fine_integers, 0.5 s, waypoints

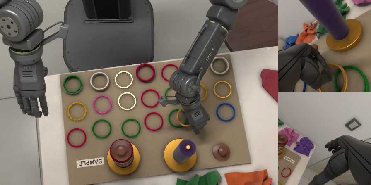R 563 -80 469, 0 0 -100, 100 0 0, 81, tips 13 -10 103, 18 89 104, 3 90 105, -11 90 102, -24 88 86. L 566 306 31, 0 0 -100, -87 -50 0, 0, tips 15 -31 90, 16 -44 92, 5 -36 56, -8 -33 51, -18 -32 46. Camera 802 122 1370, -25 1 -97, 2 100 1
56273,-7996,46860,22217,22208,-45,8060,1252,-1034,10329,1776,8899,10427,330,8962,10528,-1056,8990,10218,-2367,8784,8576,56613,30603,3144,-27125,15741,4,0,1500,-3117,9034,1638,-4435,9166,528,-3630,5590,-816,-3349,5066,-1759,-3248,4564

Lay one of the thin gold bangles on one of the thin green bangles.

56269,-8018,46854,22217,22201,-21,8060,1252,-1034,10330,1776,8898,10428,330,8961,10529,-1056,8989,10218,-2367,8783,8577,56833,28062,1432,-27128,15740,10,4,1556,-3487,8885,1682,-4074,9001,528,-3730,5390,-816,-3449,4866,-1759,-3348,4464
